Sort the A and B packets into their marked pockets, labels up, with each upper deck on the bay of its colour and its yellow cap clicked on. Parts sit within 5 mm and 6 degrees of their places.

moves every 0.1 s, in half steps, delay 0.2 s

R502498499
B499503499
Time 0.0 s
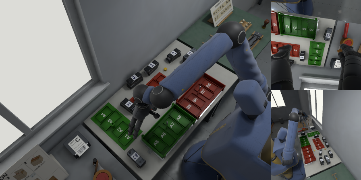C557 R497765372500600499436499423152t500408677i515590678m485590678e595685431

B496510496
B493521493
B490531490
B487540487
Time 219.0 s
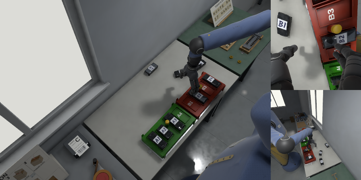C557 R567824468498600498535499406121t500428677i515571678m485571678e668700478

R411510584501554504500t500502500i500498500e426516512
R410510585503554506500e424518509
R413510585503552506500t500503500i500498500m500498500e425522507
R413508585504552504500t500499500i500501500m500501500e421524506
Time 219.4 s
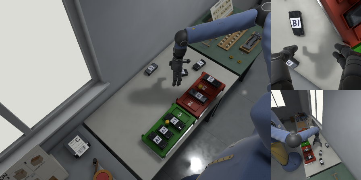C557 R548827487496600499495499400119t500429677i515570678m485570678e651702480

R411512584504552504500t500502500i500498500m500497500e412530503
R412516582504552504500t500499500i500500499m500501500e408530499
R414518581504550504500i500500499
R424520571504544504500i500501500m500501500
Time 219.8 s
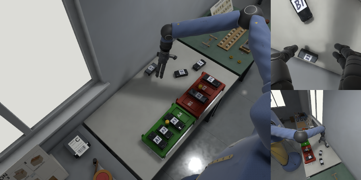C557 R528830507494600502457499410116t500430677i515569678m485568678e632707481

R441524554506536503500
R466524531504522501500
R484518513
R497508503503502503500
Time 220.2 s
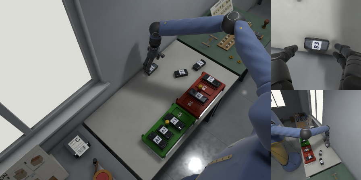C557 R515836520494600505434500425118t500429677i515570678m485569678e616713479

hold
hold
hold
R500498497501500499500
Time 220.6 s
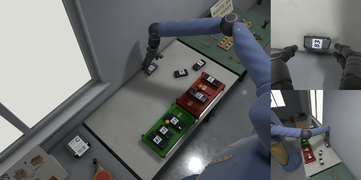C557 R515837520493600506434500425118t500429677i515570678m485569678e616715479

hold
hold
R500496497
hold
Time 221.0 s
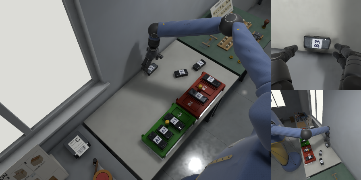C557 R515837520493600506434500425118t500429677i515570678m485569678e616715479

R500498494
R501502493499502499500
R503506492
R501510490499504499500
R500520492
R499528496
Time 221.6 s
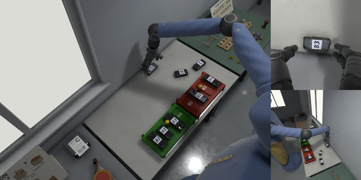C557 R515838519494600506433500426118t500429677i515570678m485569678e616715479

R499528499e483520497
R499524499500500500500t500505500i500496500m500496500e483518497
R497518497t500512500i500488500m500488500e483514497
R500514497t500501500i500499500m500499500e487516499
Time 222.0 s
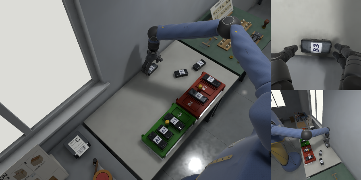C557 R515844519495600505432500427118t500429677i515570678m485569678e614718479

R500504497t500503500i500498500m500499500
Rt500506501i500497501m500497501
R500500497t500511501i500493501m500493501
R500498497i500493501
